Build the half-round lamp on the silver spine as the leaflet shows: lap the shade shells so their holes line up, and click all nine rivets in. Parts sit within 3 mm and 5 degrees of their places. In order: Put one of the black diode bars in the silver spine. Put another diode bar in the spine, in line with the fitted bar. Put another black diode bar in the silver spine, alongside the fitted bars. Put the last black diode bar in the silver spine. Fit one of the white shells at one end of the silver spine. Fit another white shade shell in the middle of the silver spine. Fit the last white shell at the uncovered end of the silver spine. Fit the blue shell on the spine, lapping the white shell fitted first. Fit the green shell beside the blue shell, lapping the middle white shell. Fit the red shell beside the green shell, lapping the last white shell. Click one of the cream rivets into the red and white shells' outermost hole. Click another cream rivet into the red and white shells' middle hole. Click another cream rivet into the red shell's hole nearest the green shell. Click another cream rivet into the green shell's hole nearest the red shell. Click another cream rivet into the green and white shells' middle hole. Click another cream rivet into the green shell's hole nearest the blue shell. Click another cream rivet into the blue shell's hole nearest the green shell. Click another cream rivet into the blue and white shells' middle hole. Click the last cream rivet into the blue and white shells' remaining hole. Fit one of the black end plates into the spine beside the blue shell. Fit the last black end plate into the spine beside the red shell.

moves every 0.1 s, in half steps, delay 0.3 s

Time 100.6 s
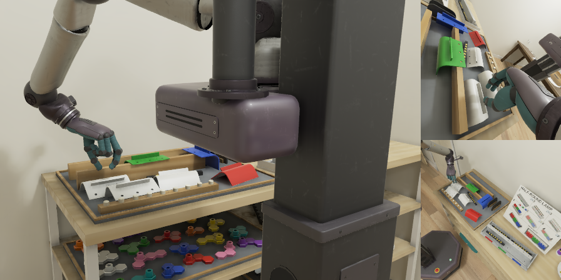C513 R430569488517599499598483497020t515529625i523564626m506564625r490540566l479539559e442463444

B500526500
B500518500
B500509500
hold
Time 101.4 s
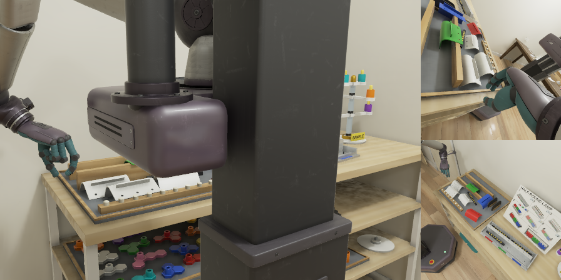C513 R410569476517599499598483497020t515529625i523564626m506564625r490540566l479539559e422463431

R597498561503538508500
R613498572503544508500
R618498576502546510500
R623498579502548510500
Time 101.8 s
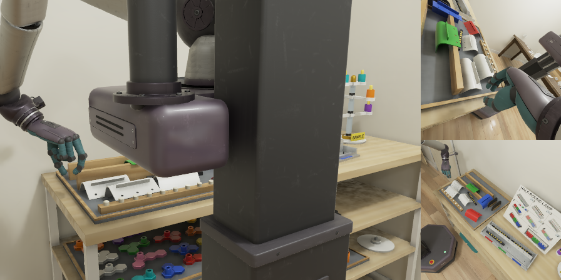C513 R417569480515599498598485487020t515529625i523564626m506564625r490540566l479539559e425460437

R623500579504548510500
R625498579504550510500
R625498579505550507500
R625498579505548507500e577502585
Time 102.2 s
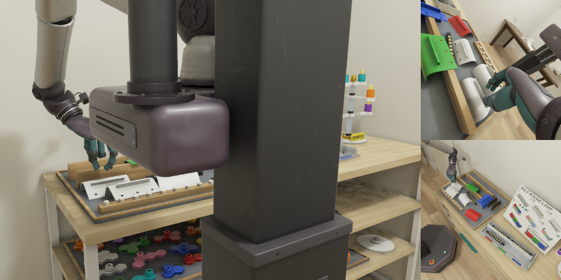C513 R436569493509600496592490462020t515529625i523564626m506564625r490540566l479539559e434457450

R623498579507548507500
R623498579507548507500
R622498577507548507500
R624500577507548507500
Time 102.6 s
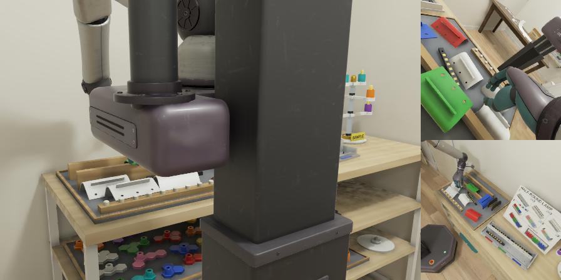C513 R455569506504600497578495438020t515529625i523564626m506564625r490540566l479539559e445457463

R622502577509548507500
R613518572507546505500
R600534563507540505500
R572552543505528503500
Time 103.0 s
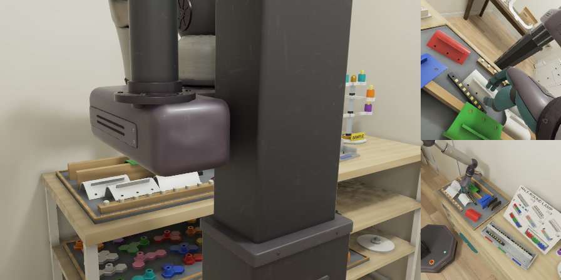C513 R474569518500600501559501419020t515529625i523564626m506564625r490540566l479539559e459460474

R543558525505516503500
R520544509502508502500
R507526503
hold
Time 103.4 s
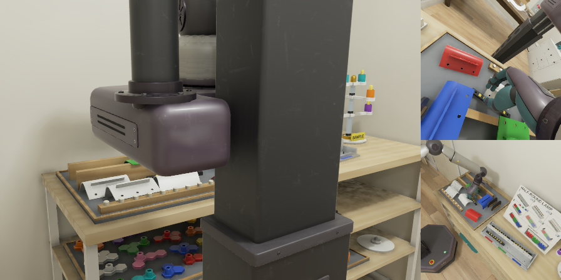C513 R488574528498600504542504409020t515529625i523564626m506564625r490540566l479539559e469467481

hold
hold
R502498498
hold
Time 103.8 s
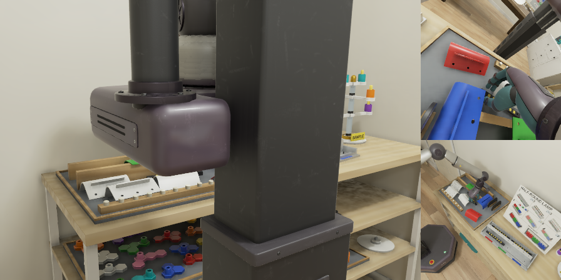C513 R491579529498600505539505408020t515529625i523564626m506564625r490540566l479539559e471472483

hold
R500498498
hold
hold
R500498498
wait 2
R501508494500504500500
R501518492500506500500
R501528492500506500500
R501528494
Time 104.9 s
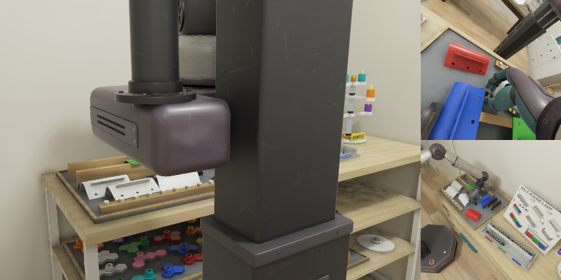C513 R490579529498600505539505408020t515529625i523564626m506564625r490540566l479539559e471472483

R501520496
hold
hold
hold
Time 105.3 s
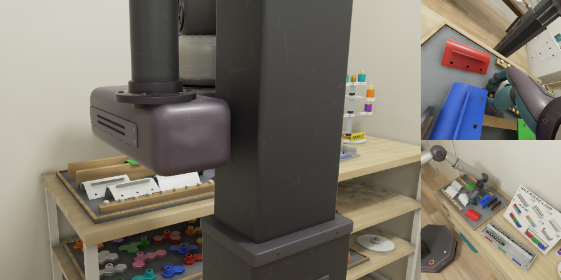C513 R490583528498600504536505407020t515529625i523564626m506564625r490540566l479539559e472474483

R500500500
hold
hold
Rt500506500i500494500m500495500
hold
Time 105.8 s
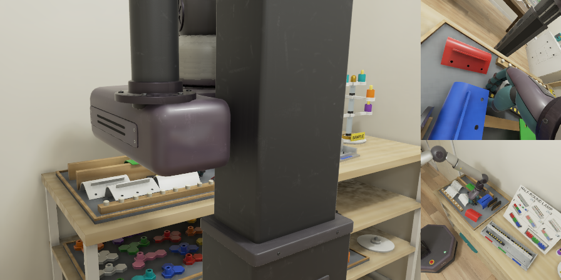C513 R490584528498600505536505407020t515529625i523564626m506564625r490540566l479539559e472475483

Rt500506500i500493500m500495500
Rt500501500i500495500m500495500
Rt500503499i500497499m500499500
Rt501510497i499495498m500498499r500500499l500500499
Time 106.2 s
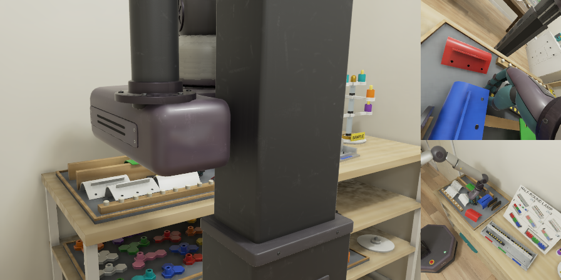C513 R490584528498600505536505407012t515533625i524560626m506560625r490540566l479539559e472475483

Rt502517494i499494497m499496497r500500497l500500497
Rt502520493i498491496m499493496l501500497
Rt502518494r500500497
Ri498490496m500492496r500500497l501501498
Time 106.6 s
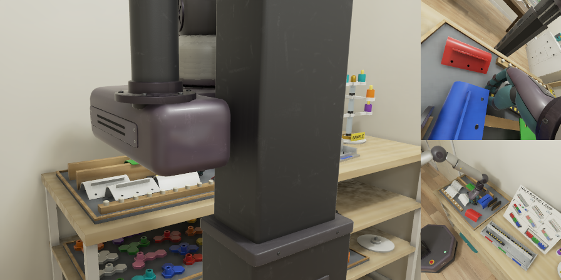C513 R490584528498600505536505407010t515534624i524559626m506559625r490540565l478539558e472475483

Rm500492497l501501498
Ri499490497r500500497l500500498
Rr500500497l500500498
hold
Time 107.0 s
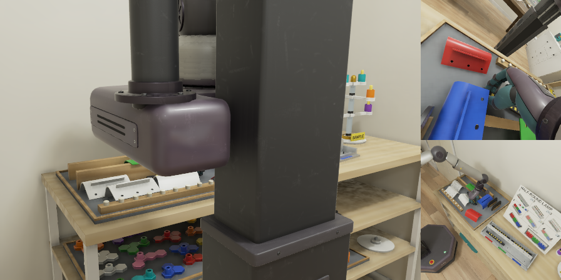C513 R490585528498600505536505407009t515535624i523558625m506559625r490540561l479540555e472475483

Rr500501497l500501498
R502496498
R502486498
R500472498r500501499l500501499
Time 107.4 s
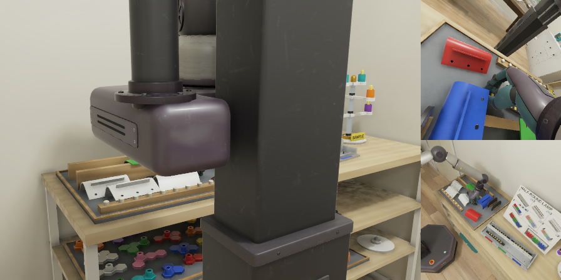C513 R490585528498600505536505407009t515535624i524558626m507559625r490540558l479540553e472475483

R500464498
R500462498
R502472498m499492496r499501499
hold
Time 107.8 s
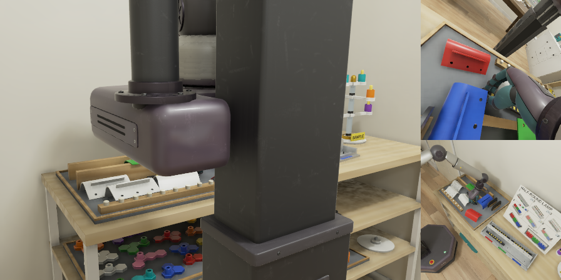C513 R490582528498600505536505407009t515535624i524558626m507559625r490541557l478541552e472474483

R502492498
hold
hold
hold
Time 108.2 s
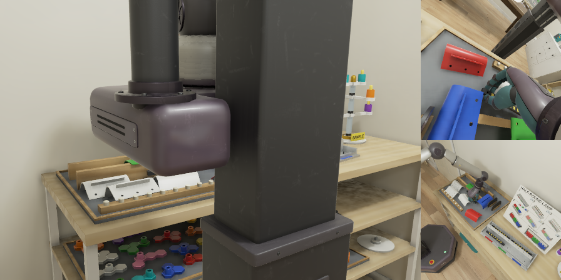C513 R490578528498600505536505407009t515535624i524558626m506559625r490542556l478542551e471470482

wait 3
R506474499502500502500
R516452501505496503500
R551444504512488508500
R590454507521476515500
R627472509530468519500
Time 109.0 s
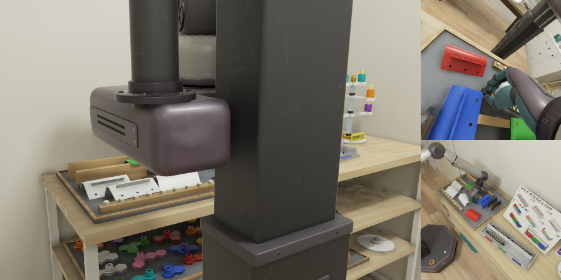C513 R491576528498600505536506407009t515535624i524558626m506559625r489542556l478542551e471467482

R646486510534464523500
R652496509535464525500
R654498511532464523500e618450503
R652498511525472518500e620470504
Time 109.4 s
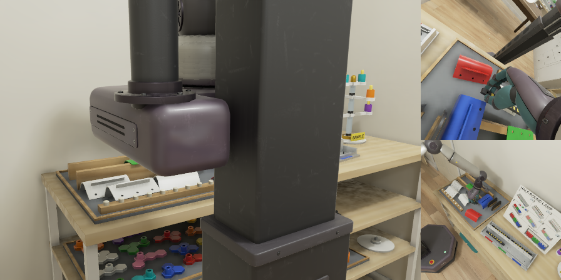C513 R502570530490599514544517412009t515535624i524558626m506559625r489542556l478542551e476457481

R644498513518480511500e612490506
R626498512
R599500510
R563500504
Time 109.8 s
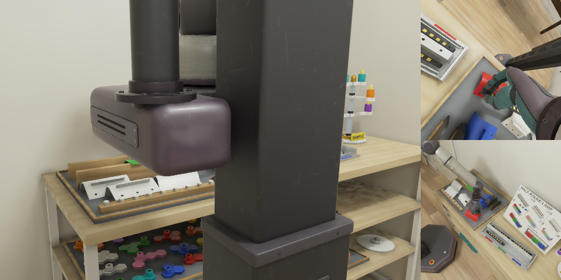C513 R526570532474592527556538426009t515535624i524558626m506559625r489542556l478542551e493449481

R533498501
hold
hold
hold
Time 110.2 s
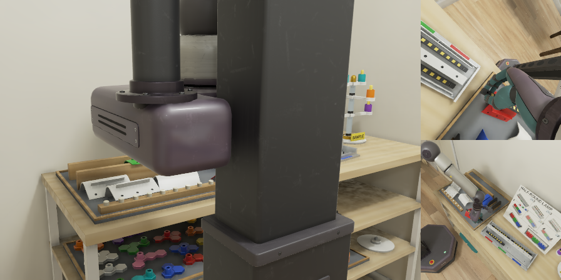C513 R544570534470591530559542431009t515535624i524558626m506559625r489542556l478542551e506450482

hold
Rt504517494i497489496r500501500
R498498498
hold
hold
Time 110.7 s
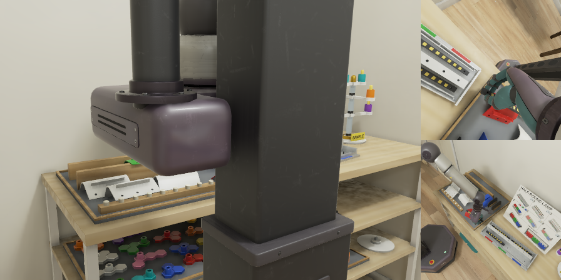C513 R545570534470591530559542431009t515535624i524558626m506559625r489542556l478542551e506450482

B500498500
B500491500
R500500498 B500481500
B500471500
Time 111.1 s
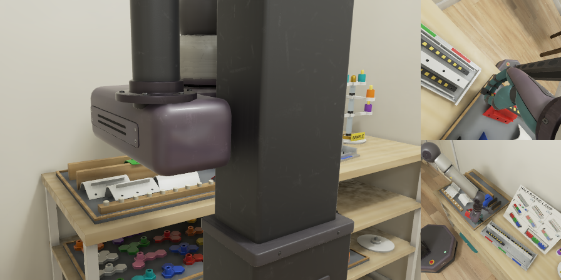C513 R544570534470591530559542431009t515535624i523558626m506559625r490543556l478542551e506450482

B500462500
B500454500
B500447500
B500441500
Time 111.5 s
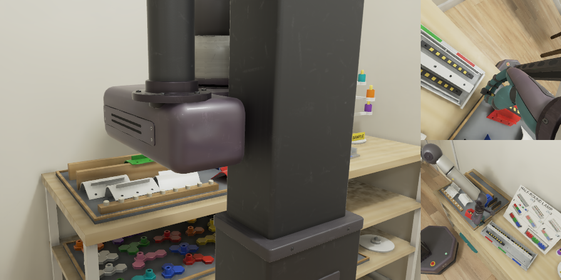C513 R550569538471591530559542431009t515535624i523558626m506559625r490543556l478542551e512450486

B500437501
Rt502517494i499490496m500492496 B500434501
B500433500
B500433500
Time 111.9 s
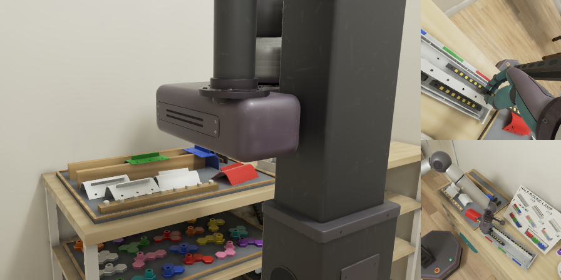C513 R569570550470591530559542431009t515535624i523558626m506559625r490543556l478542551e531450498

B500435500
B500438500
B500442500
B500448500
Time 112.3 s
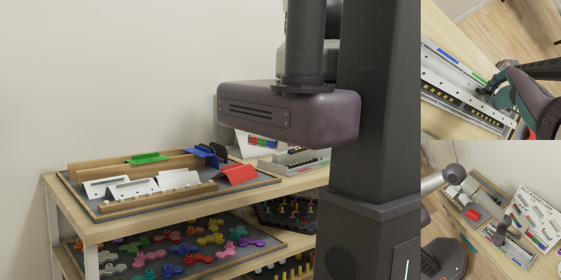C513 R597570569470591530559542431009t515535624i524558625m507559625r490543556l478542551e562450518

B500455500
B500463500
B500472500
B500481500
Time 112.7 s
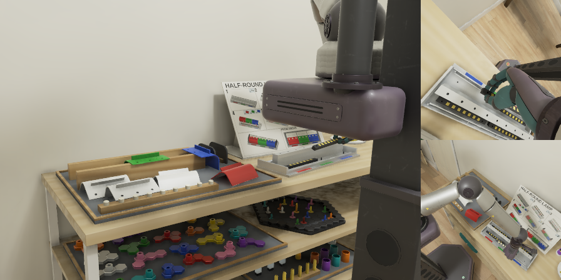C513 R616570581470591530559542431009t515535624i524558625m507559625r490543556l478542551e578450528

B500491500
hold
hold
R496500511 B500500500
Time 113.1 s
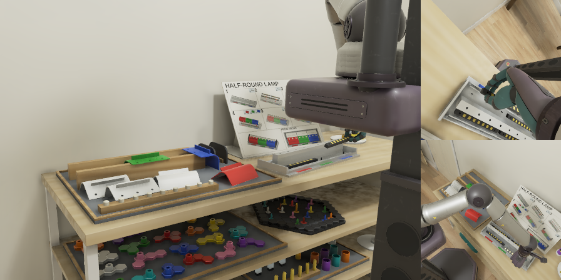C513 R628570588470591530559542431009t515535624i524558625m507559625r490543556l478542551e589450536

R494508525
R491524532
R490540528
R493548517
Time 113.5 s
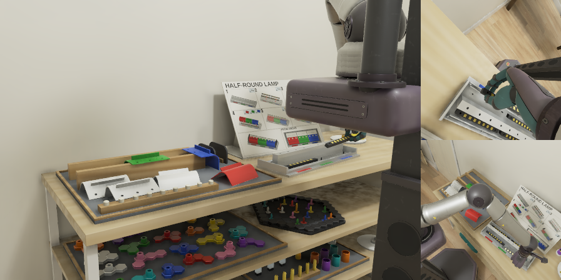C513 R627570589470591530559542431009t515535624i524558625m507559625r490543556l478542551e589452536

R495548509
R498532502
hold
R500504498
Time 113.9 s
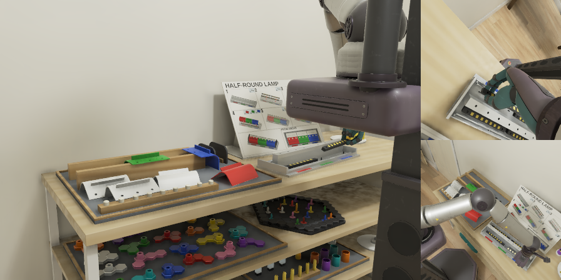C513 R626576593470591530559542431009t515535624i524558625m507559625r490543556l478542551e590459539

hold
hold
hold
hold
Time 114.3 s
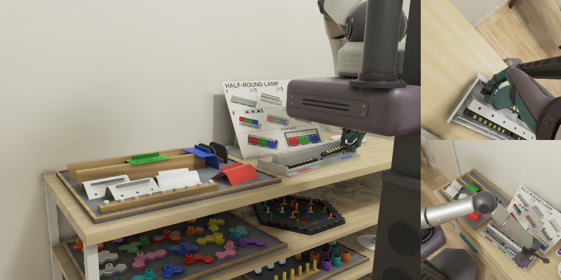C513 R626579594470591530559542431009t515535624i524558625m507559625r490543556l478542551e590461539

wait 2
R498504500498506498500
R495512505495510497500
R495516505
R496514503
hold
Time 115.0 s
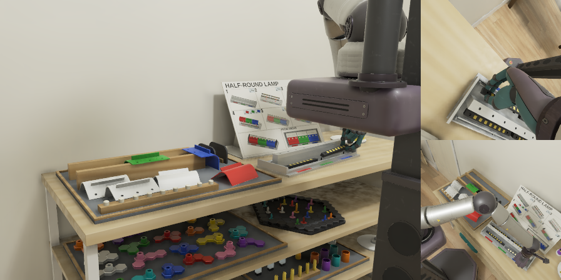C513 R626580594472591530557541429009t515535624i524558625m507559625r490543556l478542551e590462540

hold
R500500498
Rt504517495
hold
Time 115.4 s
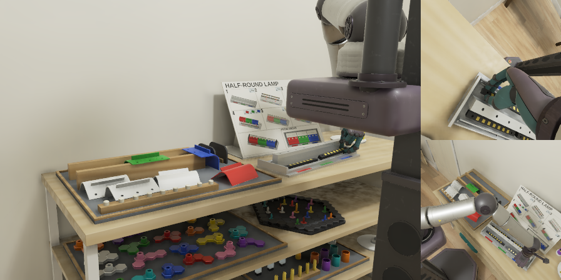C513 R625582595473592529556540428009t515535624i524558625m507559625r490543556l478542551e589465540

hold
R500498498
hold
hold
hold
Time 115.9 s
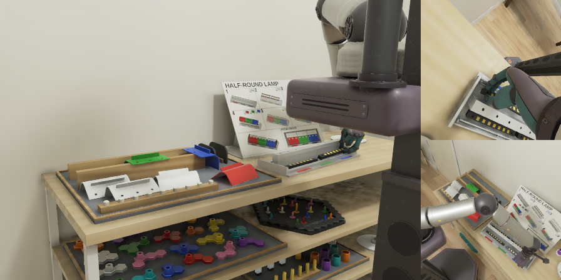C513 R625582595473592529556540428009t516534625i524558625m507559625r490543556l478542551e589465540

hold
Rt501509497i499495498m500496498
Rt500501500i500499500m500499500
R500496498t500498500i500502500m500502500
Rt500496500i500504500m500504500
Ri500504500
Rm500502500
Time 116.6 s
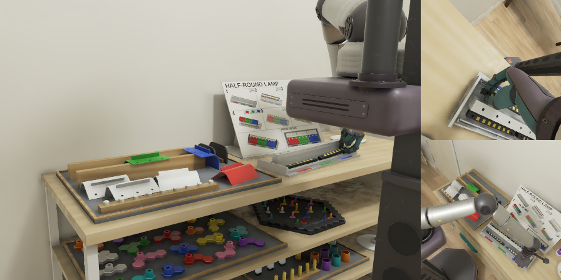C513 R625582595473592529556540428012t515532625i524558625m507560625r490543556l478542551e589465540

Ri500503500
Rt501499500
hold
R500498498t501498500i500503501
R500496498
R501494496i501503501m500499500
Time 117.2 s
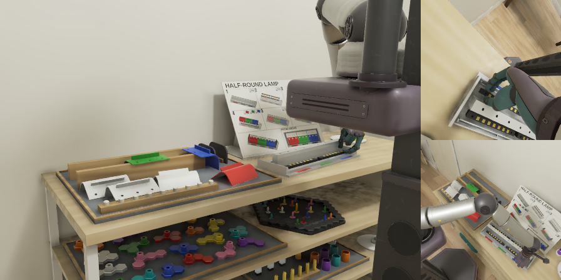C513 R625582595473592529556540428016t516531625i523561625m507563625r490543556l478542551e589465540

R501490494i501503501
R503484493
R503482493
Rt499501500i500499500m500501500r500498504l500500503
Rr500499503l501498505
